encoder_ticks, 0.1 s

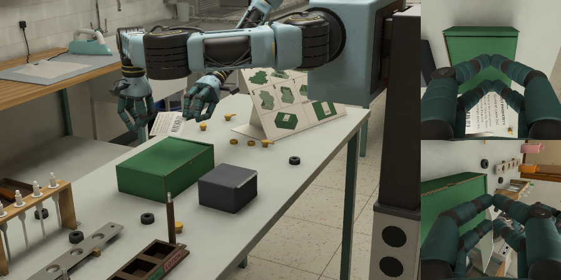R joints 111 12 -143 97 53 26 43, 453 92 192, 0 86 -52, 0 52 86, 0, tips 19 -4 131, 19 9 130, -19 8 131, -19 -5 131. L joints 89 45 -93 87 -92 85 43, 538 225 199, 3 0 -100, 100 0 3, 0, tips 19 6 130, 19 -7 130, -19 -4 130, -19 9 130. Torso joints 819. Base. Camera -335 1255 662, 50 -79 -36, -85 -52 -4
3314,2189,418,3150,2656,2342,2534,0,19,-4,131,19,9,130,-19,8,131,-19,-5,131,3059,2555,989,3037,1004,3012,2532,0,19,6,130,19,-7,130,-19,-4,130,-19,9,130,819,0,0,2048

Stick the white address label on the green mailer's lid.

3311,2189,419,3140,2631,2339,2557,0,19,-2,130,19,5,129,-19,4,129,-19,0,129,3059,2557,990,3040,1004,3012,2533,0,19,4,130,19,-3,129,-19,-1,129,-19,5,129,819,0,0,2048
